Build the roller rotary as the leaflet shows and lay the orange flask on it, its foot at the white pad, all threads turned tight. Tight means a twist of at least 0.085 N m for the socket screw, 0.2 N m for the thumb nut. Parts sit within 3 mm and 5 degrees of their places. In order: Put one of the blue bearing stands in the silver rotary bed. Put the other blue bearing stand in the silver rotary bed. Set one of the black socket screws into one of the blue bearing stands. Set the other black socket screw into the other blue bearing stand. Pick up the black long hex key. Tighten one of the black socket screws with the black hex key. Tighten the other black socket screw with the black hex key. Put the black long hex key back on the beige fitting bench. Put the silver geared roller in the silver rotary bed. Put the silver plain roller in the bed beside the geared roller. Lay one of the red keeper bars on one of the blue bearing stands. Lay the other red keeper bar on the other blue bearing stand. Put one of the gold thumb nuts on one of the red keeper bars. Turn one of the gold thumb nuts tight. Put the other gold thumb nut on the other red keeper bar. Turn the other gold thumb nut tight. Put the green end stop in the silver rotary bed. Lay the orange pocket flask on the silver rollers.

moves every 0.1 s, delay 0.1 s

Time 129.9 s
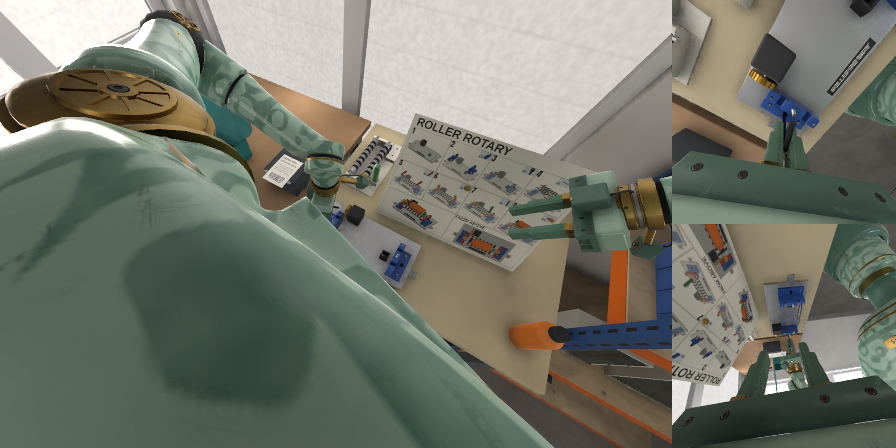C562 R580595301437574523465500406041e606566217 L496646333499600500489500401005e439550353 E550562

L499500499500445500500
L500500499500445500500
L500500499501444500500
L500500499501444500500e498502499
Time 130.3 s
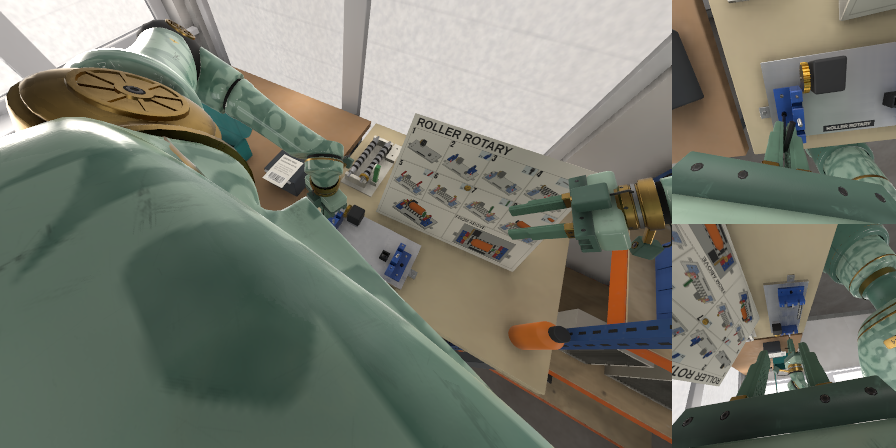C562 R580595301437574523465500406041e606566217 L495645333499600499568500426005e437552352 E550562

L500500500500444500500
L500499500500444500500
L499500499500444500500
L500500499501444500500
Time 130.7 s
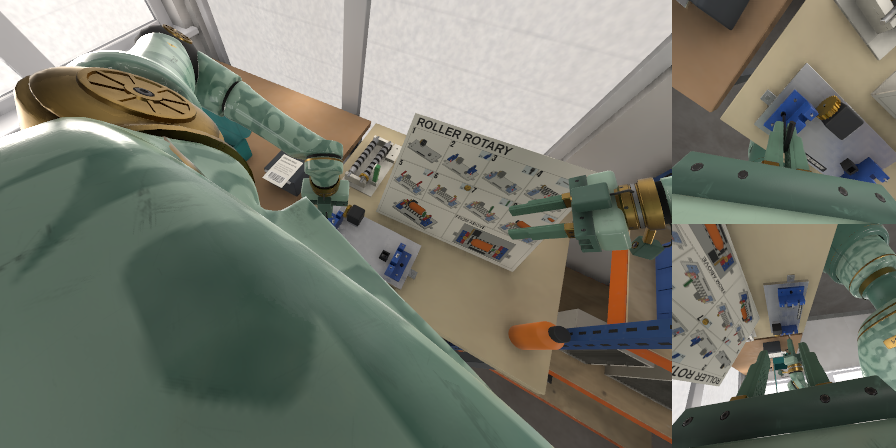C562 R580595301437574523465500406041e606566217 L496645333500600499600500503005e435553351 E550562

L500500500501444500500
L500500500500444500500
L500500500500448500500
L500502500500468500500
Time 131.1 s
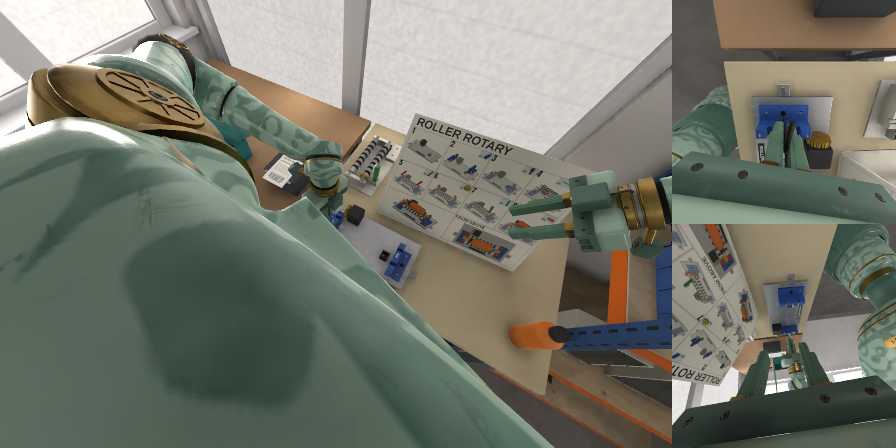C562 R580595301437574523465500406041e606566217 L496646333500600500556500583005e433556349 E550562

L500503500500489500500
L500504499
L500503499
hold
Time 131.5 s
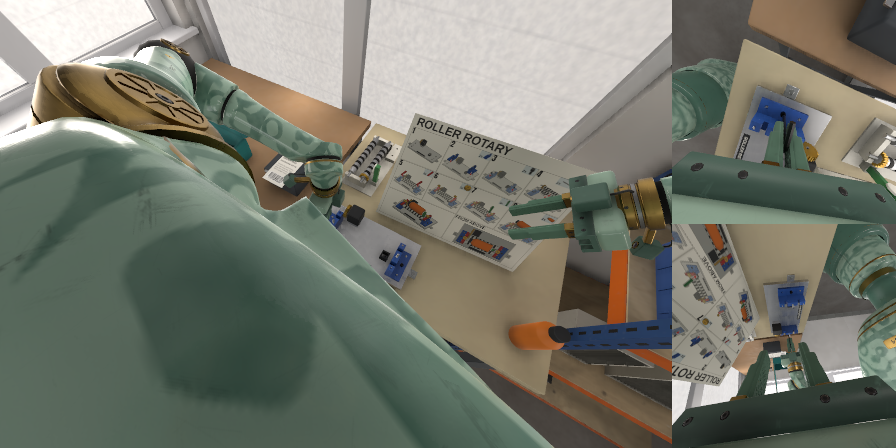C562 R580595301437574523465500406041e606566217 L496647333500600500539500592005e434557349 E550562

hold
L499502499500525500500
L499502499500550500500
L499502499499558500500
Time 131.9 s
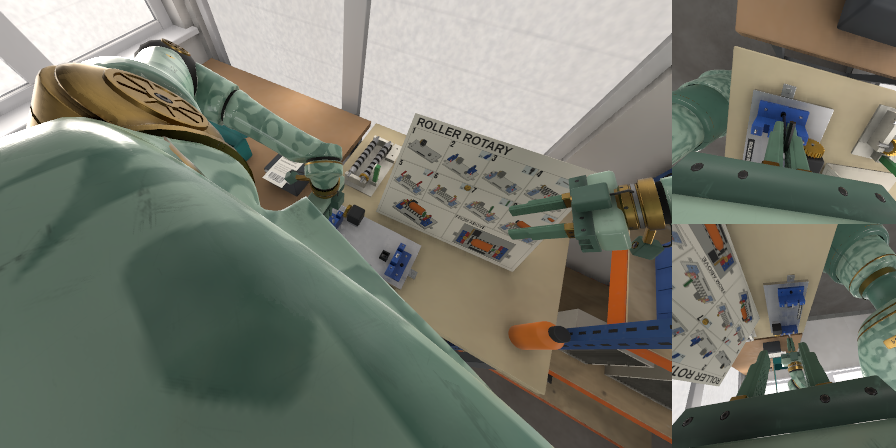C562 R580595301437574523465500406041e606566217 L496647333500600500561500579005e434557349 E550562

L500502500499559500500e506495504
L500502500500559500500
L499502501500559500500
L499502501500559500500
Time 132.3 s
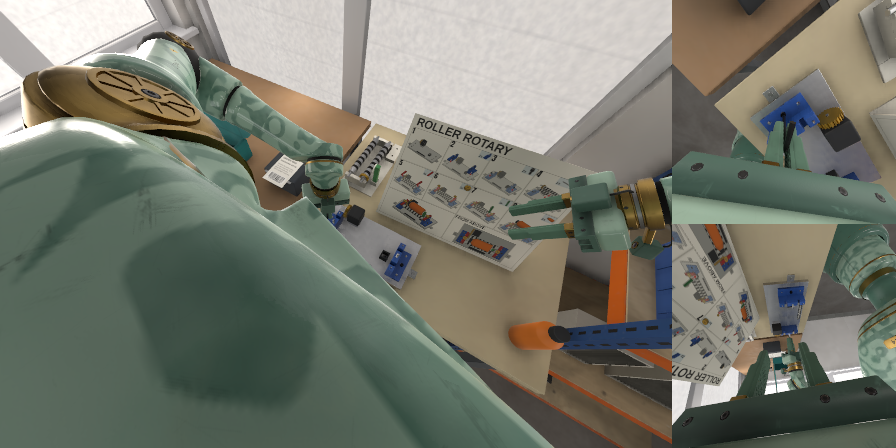C562 R580595301437574523465500406041e606566217 L496647333500600499600500492005e436555351 E550562

L498502501500559500500
L499502501500560499500e507494504
L499502501500560499500
L500502501501559500500
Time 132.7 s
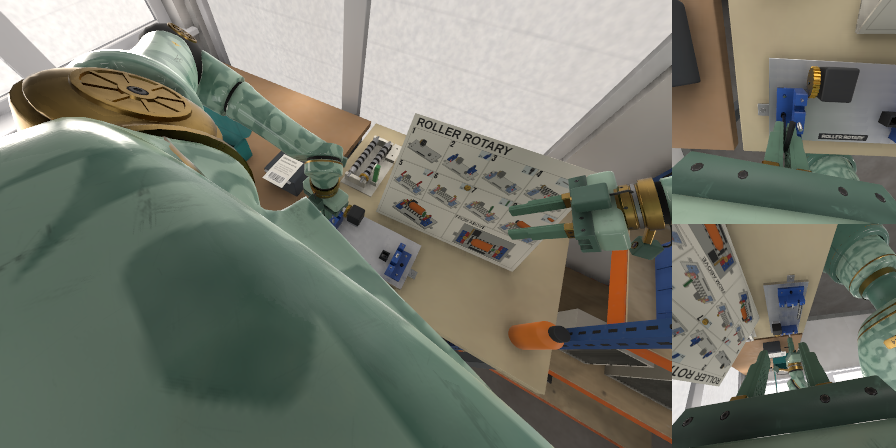C562 R580595301437574523465500406041e606566217 L495647333499600499556499417005e438552352 E550562

L501501500501555500500
L501501501500534500500
L501501501500512499500
hold
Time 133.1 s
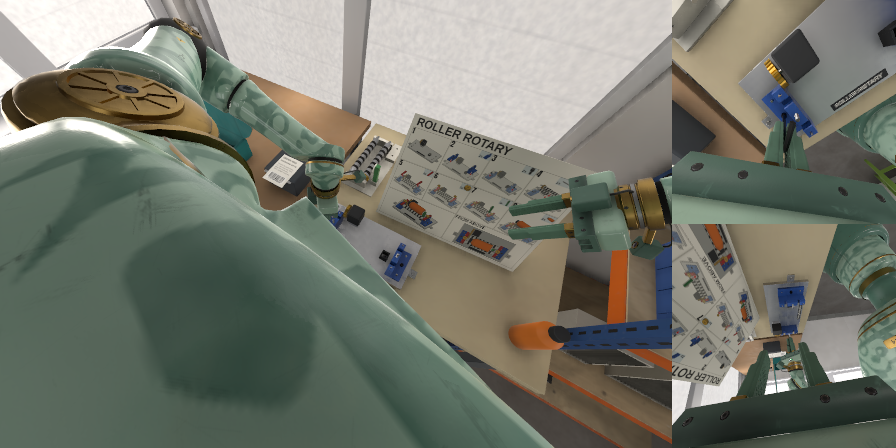C562 R580595301437574523465500406041e606566217 L495647333499600500508500400005e439551353 E550562

hold
L500502501500523500500
L500502501500546500500
L501502501500554499500e506495503
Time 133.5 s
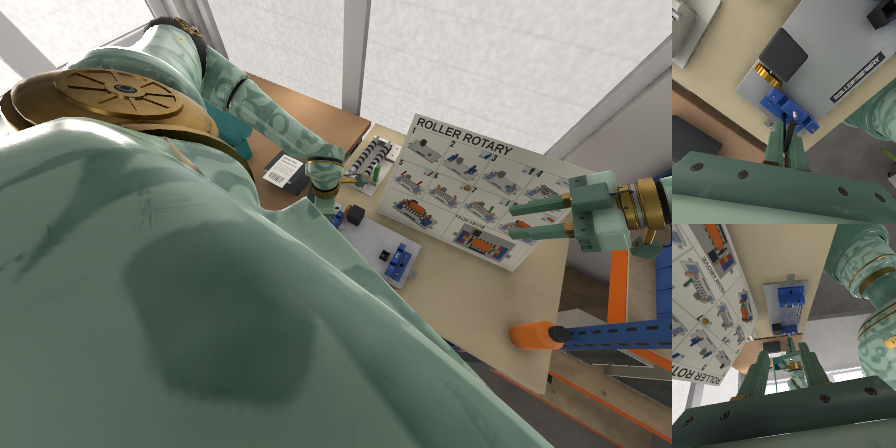C562 R580595301437574523465500406041e606566217 L495647333499600500484500401005e439551353 E550562

L502502501500555499500
L502502501500555499500
L502502501500555499500
L502502501500555499500e508493504
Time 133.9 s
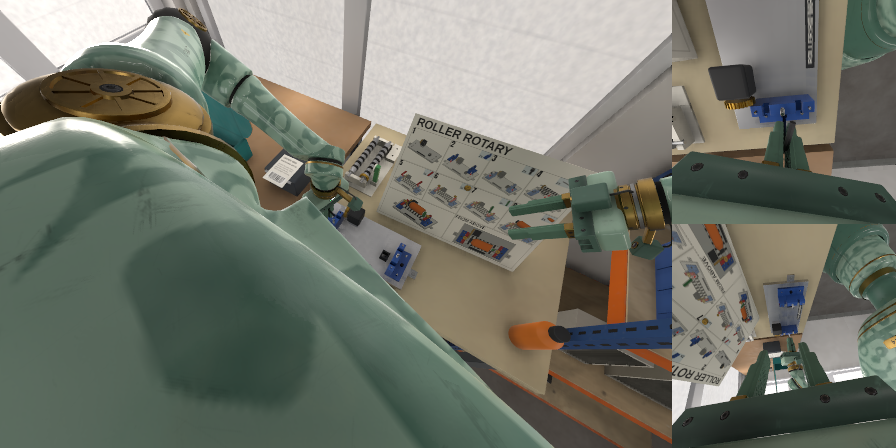C562 R580595301437574523465500406041e606566217 L495647333499600500411499454005e442549355 E550562

L502501501500550499500
L502497501500529499500
L502493501501503499500
L500495500500475500500
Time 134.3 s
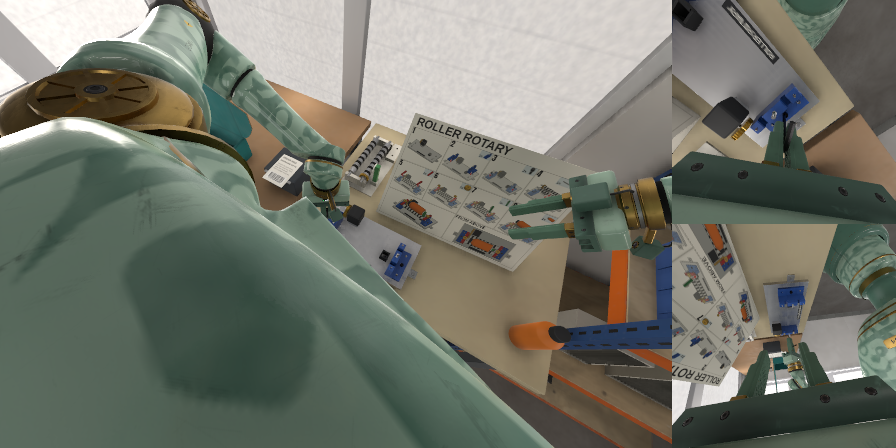C562 R580595301437574523465500406041e606566217 L496646333500600501400500497005e444546355 E550562

L499498499500454500500
L499499500500446500500
L499499500501444500500
L499500500501444500500
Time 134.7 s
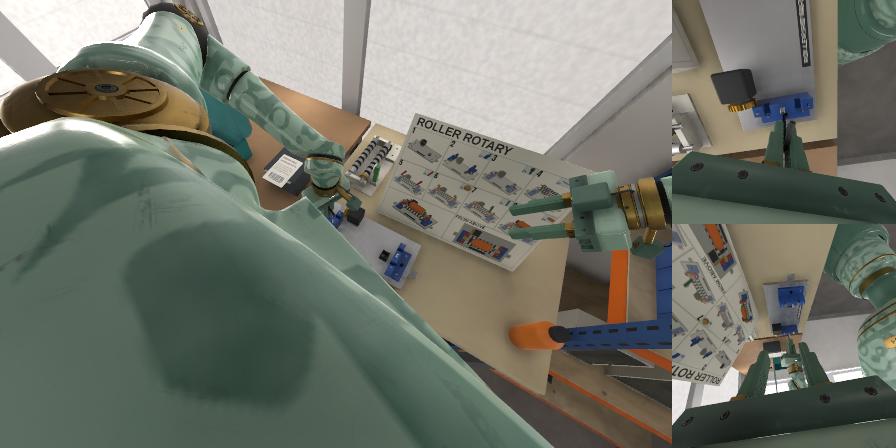C562 R580594301437574523465500406041e606566217 L496645333499600500424499434005e441548354 E550562

L500500500500444499500
L499500500500444499500e497502498
L499500500501445500500
L500500499500445500500
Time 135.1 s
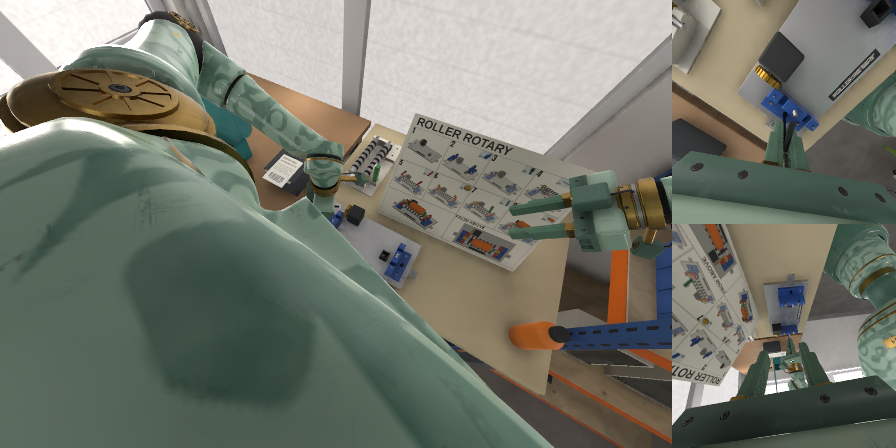C562 R580595301437574523465500406041e606566217 L495646334500600500500500400005e439550353 E550562

L499500499500444500500
L499499499500444500500
L500499499500444500500
L500500500500444500500
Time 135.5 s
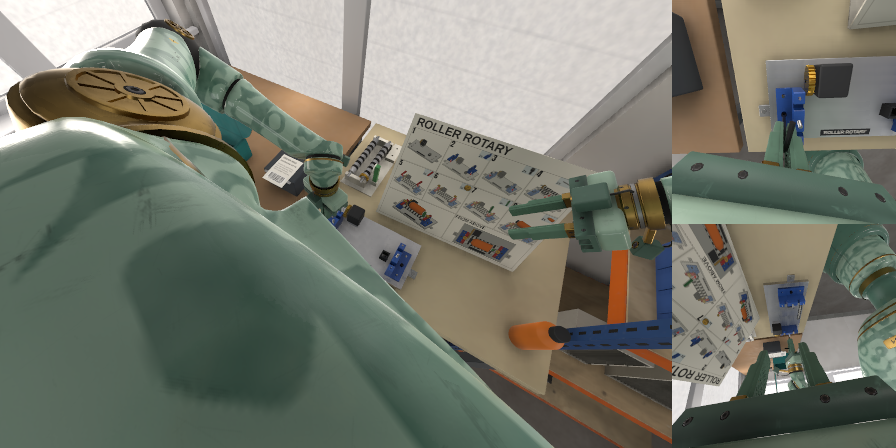C562 R580595301437574523465500406041e606566217 L495645333500600499575500434005e437552352 E550562

L500500500501444500500
L500500500501444500500
L500500499500444500500e499502499
L500500499500444500500
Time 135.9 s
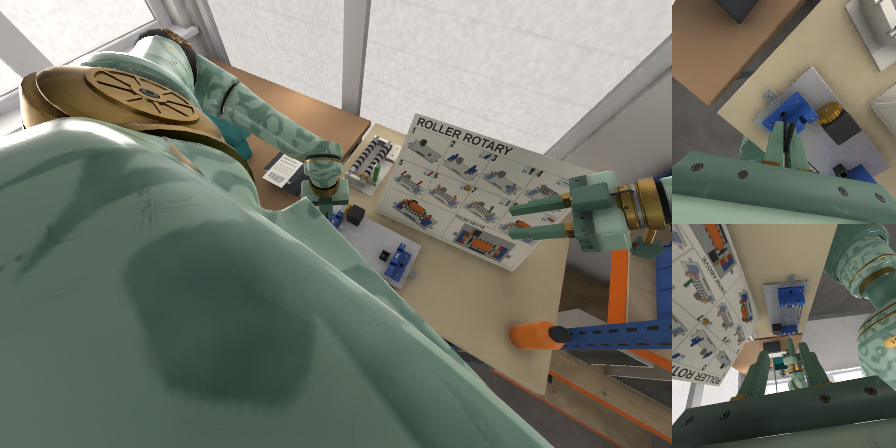C562 R580595301437574523465500406041e606566217 L496646333500600500597500524005e435554351 E550562

L500499500500445500500
L500499500500445500500
L500500500500448500500
L500502499500467500500
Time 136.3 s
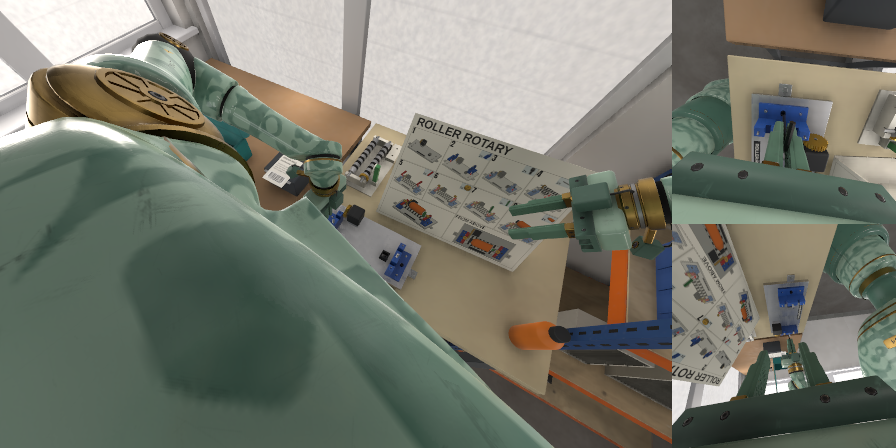C562 R580595301437574523465500406041e606566217 L496646333501600500548500588005e434556350 E550562

L500504500
L500505500
L500504499500500500500
hold
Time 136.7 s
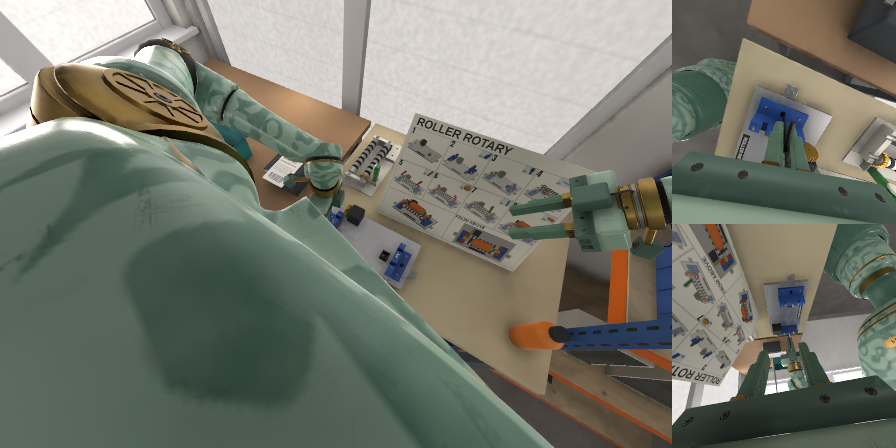C562 R580595301437574523465500406041e606566217 L496647333501600500539500592005e434557349 E550562

hold
hold
L500502499499525500500
L501503499499550500500e505497503
L500503500500558500500
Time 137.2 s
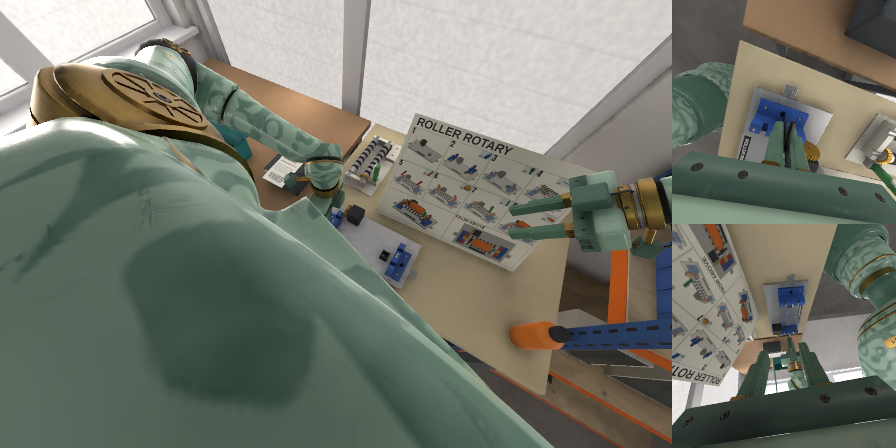C562 R580595301437574523465500406041e606566217 L496647333500600500552500586005e434557350 E550562

L499503501500559500500
L498503501500560500500
L497503500500559500500e505494504
L498503500500559500500
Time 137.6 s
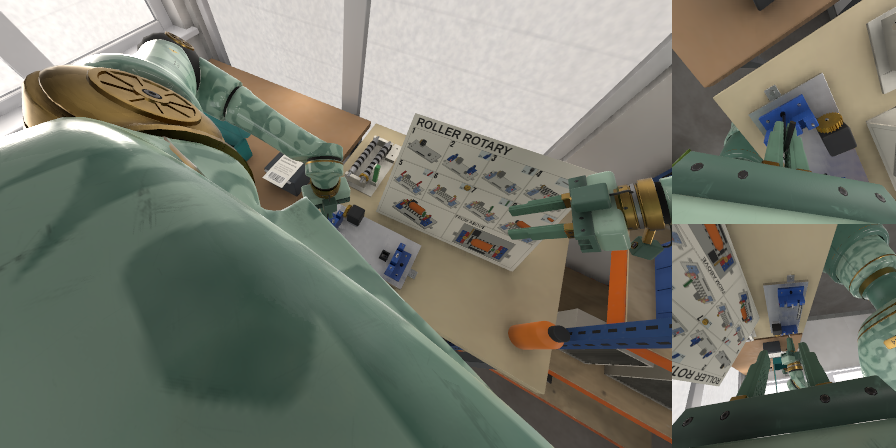C562 R580595301437574523465500406041e606566217 L496647333500600499599500514005e436555351 E550562

L499503500500560500500
L500503501501560500500
L501503503501559500500
L501503503500559500500
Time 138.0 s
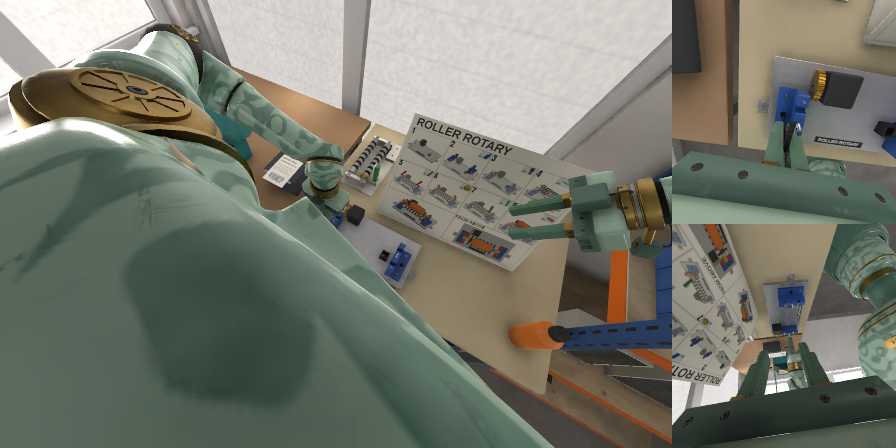C562 R580595301437574523465500406041e606566217 L496647333499600499573500432005e438553352 E550562

L499503501500555500500e507494504
L499503501500535499500
hold
hold
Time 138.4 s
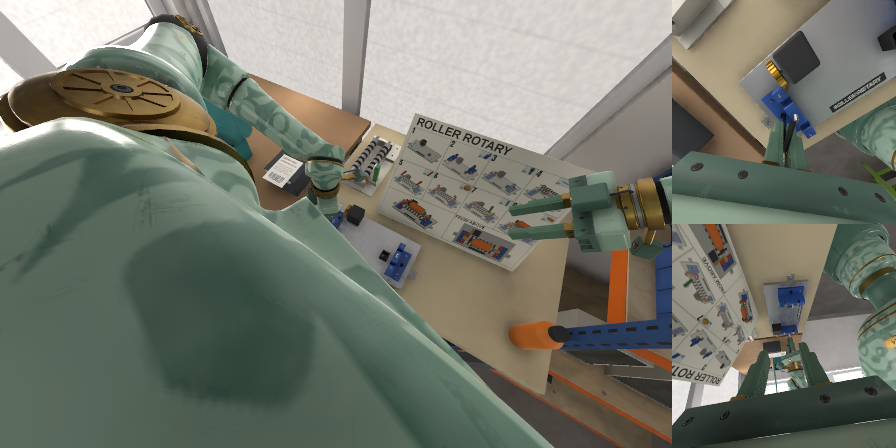C562 R580595301437574523465500406041e606566217 L496647333499600499509499400005e440551354 E550562

L499503501501501500500
hold
hold
L500503501500523500500
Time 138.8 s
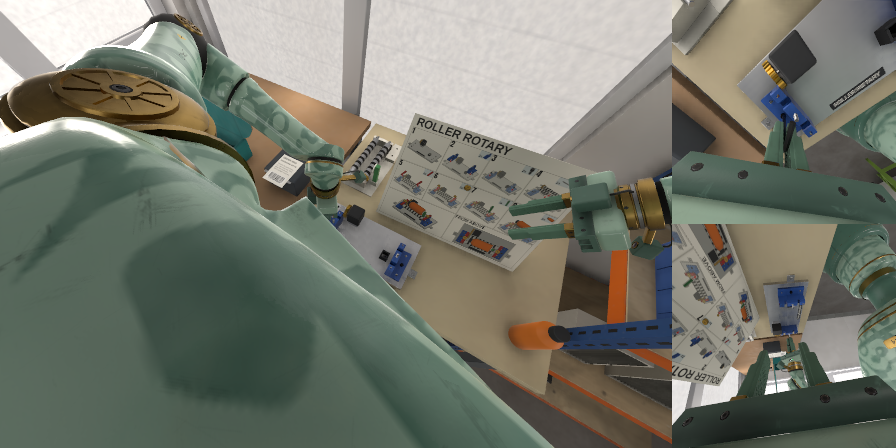C562 R580595301437574523465500406041e606566217 L495647333499600499507500400005e440551354 E550562

L501503501500546500500
L501503502501554500500
L500503503501555499500
L499503502500555499500
